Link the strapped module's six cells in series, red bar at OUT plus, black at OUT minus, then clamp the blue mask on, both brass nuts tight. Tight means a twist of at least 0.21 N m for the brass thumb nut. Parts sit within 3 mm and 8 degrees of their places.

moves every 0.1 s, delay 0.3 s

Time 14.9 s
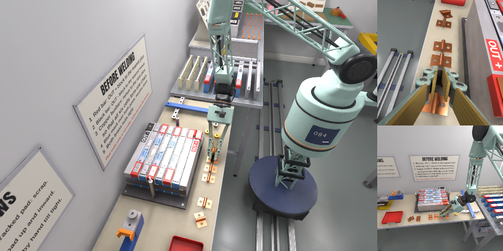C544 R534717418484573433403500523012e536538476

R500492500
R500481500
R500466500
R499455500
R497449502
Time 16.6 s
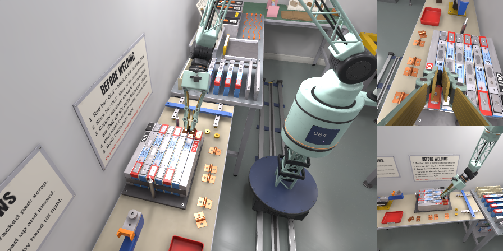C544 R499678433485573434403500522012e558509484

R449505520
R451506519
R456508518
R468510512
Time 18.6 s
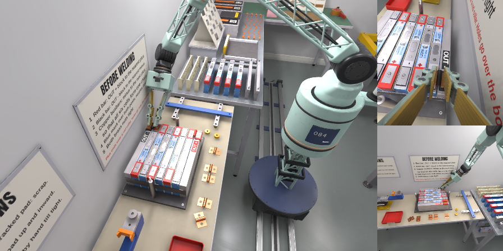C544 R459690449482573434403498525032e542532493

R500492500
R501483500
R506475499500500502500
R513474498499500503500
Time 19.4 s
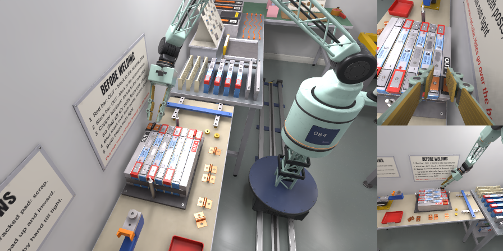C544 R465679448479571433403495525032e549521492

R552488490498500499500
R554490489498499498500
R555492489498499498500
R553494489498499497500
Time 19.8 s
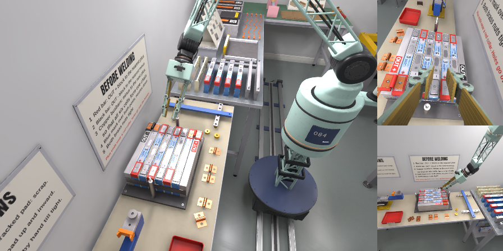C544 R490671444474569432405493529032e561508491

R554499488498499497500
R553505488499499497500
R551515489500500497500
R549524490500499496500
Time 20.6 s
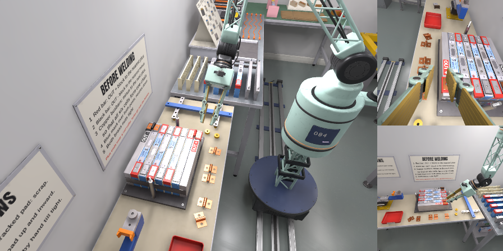C544 R529678437474569433405496532032e566503491

R512552498503498497500
R507548499504498498500
R504536500504499498500
R502524500
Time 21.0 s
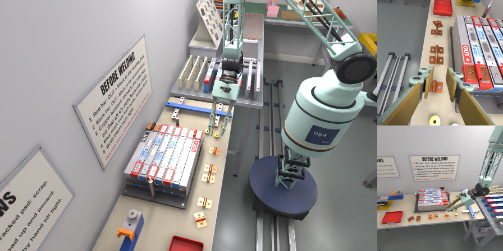C544 R538699435479572434405499530032e550521492

R501511500
R500504500
hold
hold
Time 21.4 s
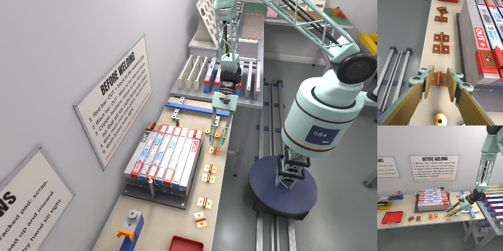C544 R539711435481574436404500529032e543531491

R498504497
R498507494
R498511493
R499511495
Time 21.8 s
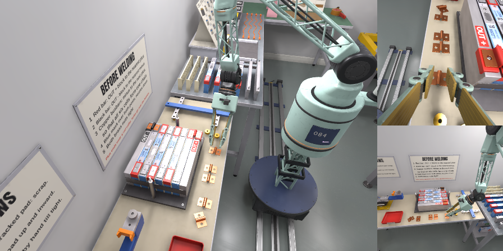C544 R539711434481575436404500529032e542531490

R499511498
R499509499
R500505500
R501502500501500500500
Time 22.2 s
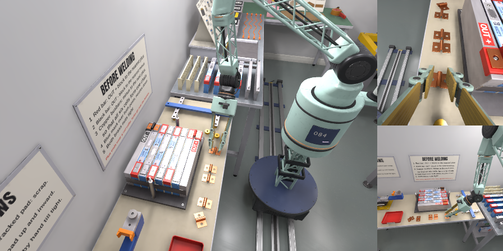C544 R538716432481575436404500529032e539536488

hold
R500499500500500500468
hold
R500500500
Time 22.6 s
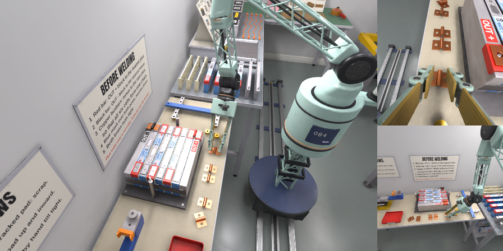C544 R538717432481575437404500529032e538537488

hold
hold
hold
hold
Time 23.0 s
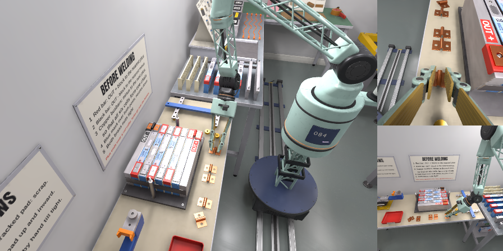C544 R538717432481575437404500529012e538537488

hold
R500491500
R500481500
R499466501501499500500
R497456501
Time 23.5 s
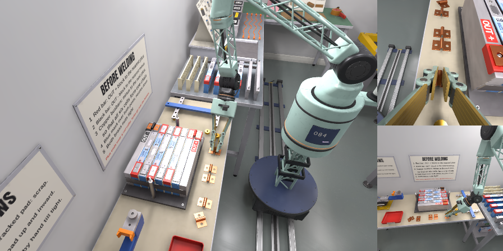C544 R538715432481575436404500529012e539536488

R493449501500498499500
R489448501
R480451503499498500500
R472456505499498500500
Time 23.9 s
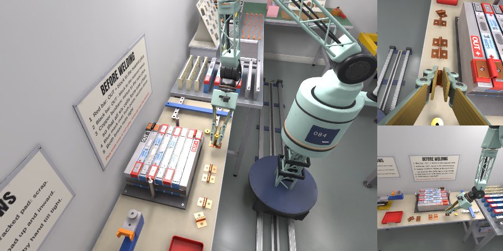C544 R537699433481576437404499529012e552517486

R461468508498498500500
R452480509498498500500
R447494510
R447503510499500501500
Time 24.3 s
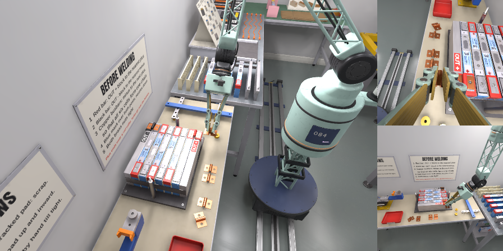C544 R526681435483576437403500526012e565502484

R449508510500500503500
R454510510
R466511506
R479511504500502502500
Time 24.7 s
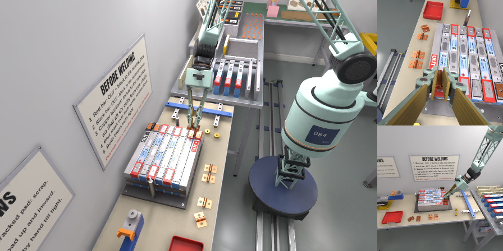C544 R504681439487576436403502522012e560508486

R491507501
hold
hold
R501500500500500500500
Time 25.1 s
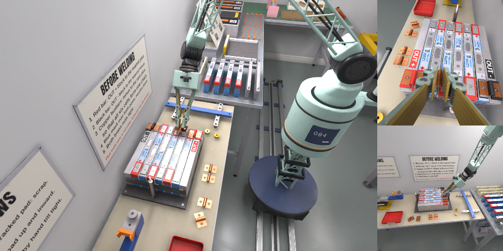C544 R494684441486575436403501523012e555514487

hold
R500500500
R500500500
R500504500
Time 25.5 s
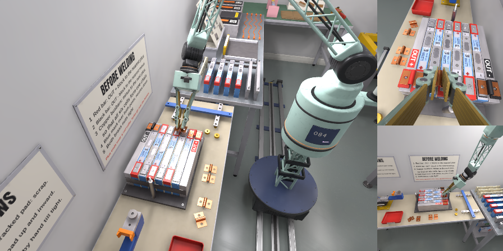C544 R494685441485575436403500523012e555513487

R500509500
R500511500
R500509500
R500507500
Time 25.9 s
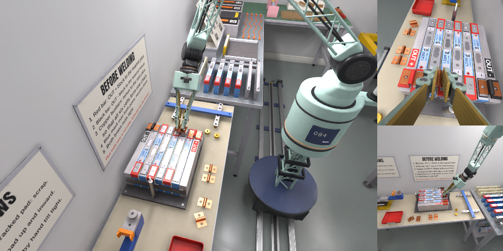C544 R494686441485575436403500523012e554515487

R500506500500500500520
R500504500
hold
hold
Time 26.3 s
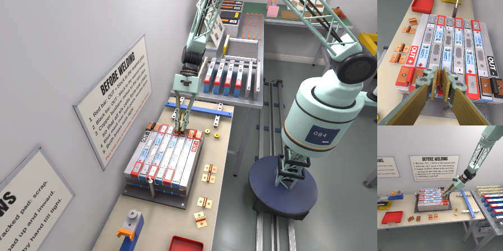C544 R494690440485575436403500523012e552518488

hold
hold
hold
hold
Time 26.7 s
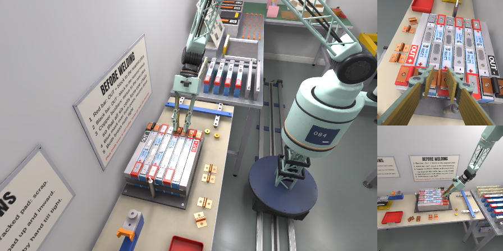C544 R494690441485575436403500523032e551518488

R500492500
R501483500
R505475497499501502500
R510473491499501503500
R522475480498500503500
R533480469497499503500
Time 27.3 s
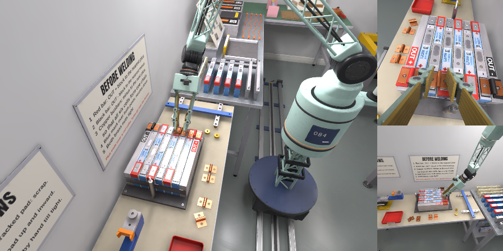C544 R494685440484575436403500523032e555513487

R540488464497499502500
R542493462497498500500
R542500462497497499500
R541509463497496498500
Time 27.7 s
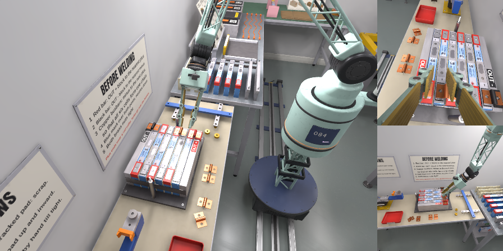C544 R505676431480572434403495524032e563503481

R538522466
R531534472499498497500
R523545479499499497500
R515551487500500497500
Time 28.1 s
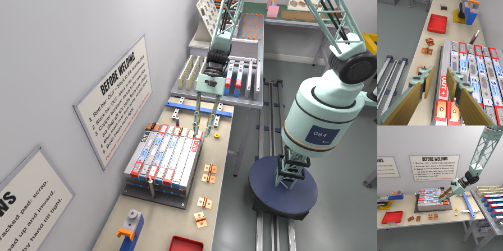C544 R522677416482571432403496522032e562503471

R507553494501501498500
R503550498502501498500
R501538500
R501524501502501499500
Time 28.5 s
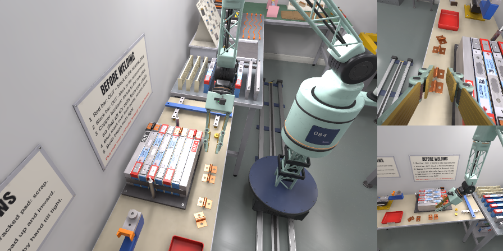C544 R531699408484571432402499522032e547521465

R501511501
hold
hold
hold
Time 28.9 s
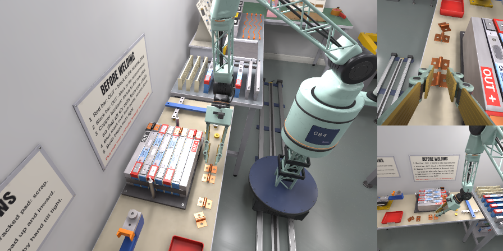C544 R531711408485572433403501523032e540532464

R499504497
R498508494
R498511492
R499511494
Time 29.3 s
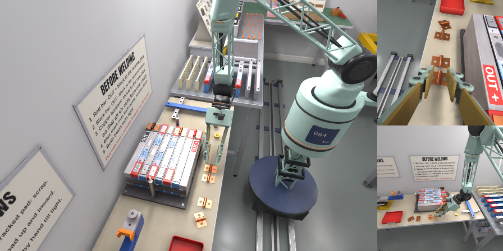C544 R531711407484573433403500523032e540532463

R500511497
R499509499
R500505500
hold
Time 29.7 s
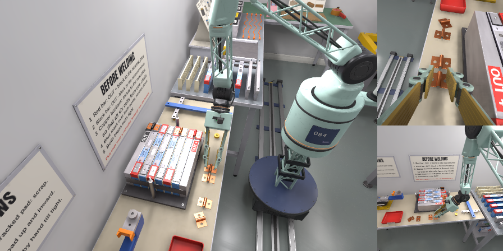C544 R531716405485573434403501523032e537537461

R500500500
R500500500500500500468
hold
R500500500
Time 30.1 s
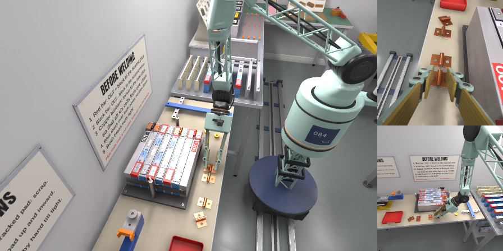C544 R531718405484573434403500523032e536538461

hold
hold
hold
hold
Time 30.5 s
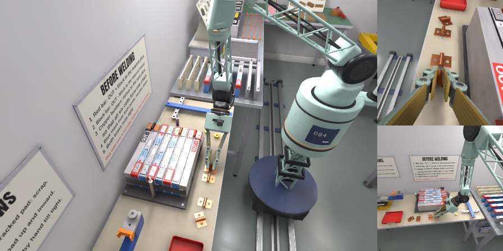C544 R531718405484573434403500523012e536538461

hold
R500491500
R500480500
R499465499
R496454497
R492448494
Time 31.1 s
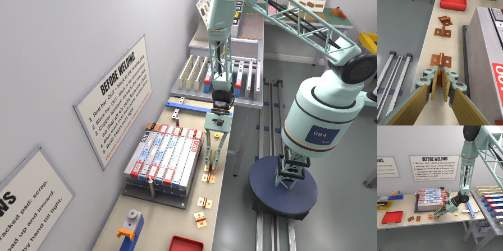C544 R531715405484573433403500523012e539534461

R486448491
R477454486
R469460481
R461471476499500501500
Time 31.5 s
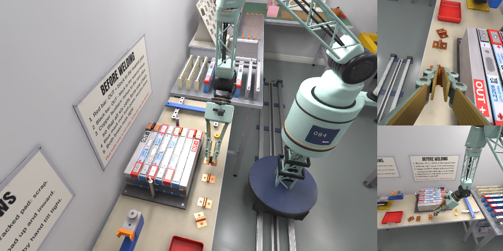C544 R528696403484574434403500524012e553514459

R456482473
R454494471
R453502471
R455507472
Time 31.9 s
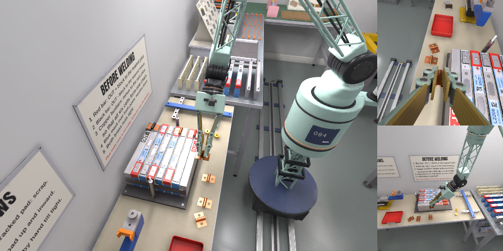C544 R515681395486574434403501522012e561506453

R459510475
R469510481
R480508487
R491503494
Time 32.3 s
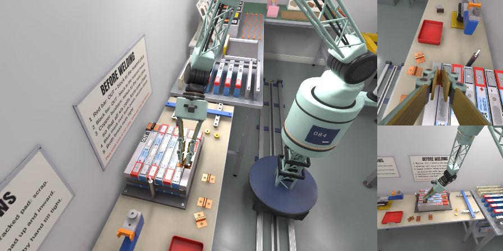C544 R496682383487574434402502522012e555513446

hold
hold
hold
R500501500
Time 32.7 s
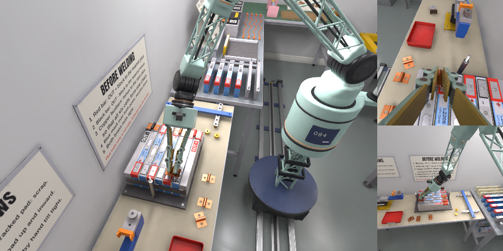C544 R488684378485573434403500523012e553517444

R500501500
R500501500
R500501500
hold
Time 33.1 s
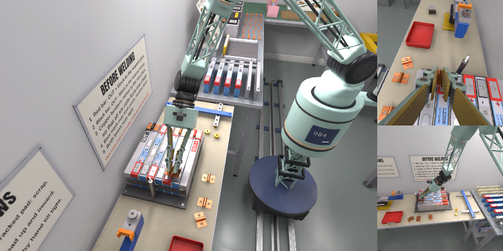C544 R488685378484573434403500523012e553517444

hold
hold
R500506500
R500513500
R500514500
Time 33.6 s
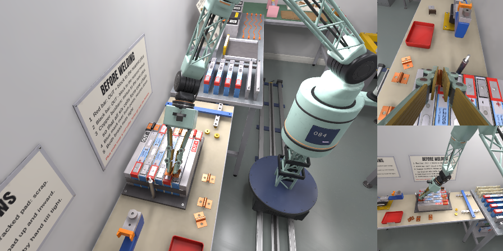C544 R488685378484573434403500523012e553517444

R500510500500500500520
R500505501
hold
hold
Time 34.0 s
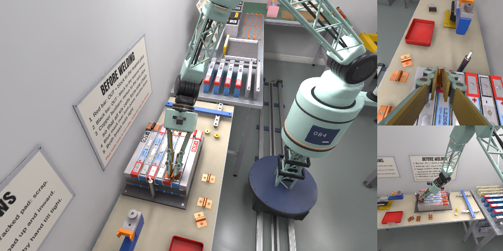C544 R488690378484573433403500523014e550521443

hold
hold
hold
hold
